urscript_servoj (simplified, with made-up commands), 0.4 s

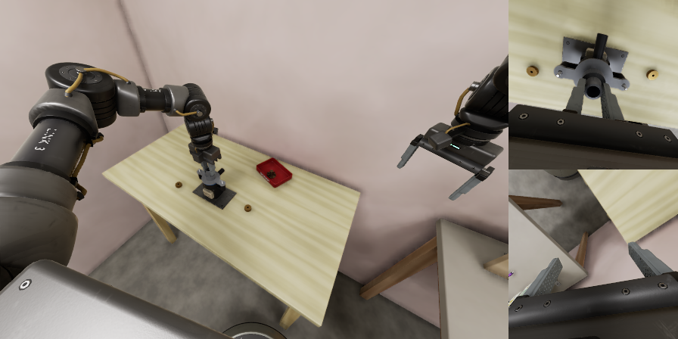R joints 131 26 -134 95 -63 34 -167, 558 -282 331, 0 0 -100, 64 77 0, 110. L joints 100 37 -119 83 -68 11 -59, 580 352 142, -1 0 -100, -26 -97 0, 26. Torso joints 798. Base. Camera 128 25 676, 68 21 -71, 30 -95 0
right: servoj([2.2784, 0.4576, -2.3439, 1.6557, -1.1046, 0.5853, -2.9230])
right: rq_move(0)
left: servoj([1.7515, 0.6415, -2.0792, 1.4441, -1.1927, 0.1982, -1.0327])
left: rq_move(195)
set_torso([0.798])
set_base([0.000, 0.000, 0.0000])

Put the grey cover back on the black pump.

left: servoj([1.7501, 0.6414, -2.0793, 1.4424, -1.1910, 0.1974, -1.0336])
left: rq_move(149)
set_base([0.000, 0.000, 0.0001])
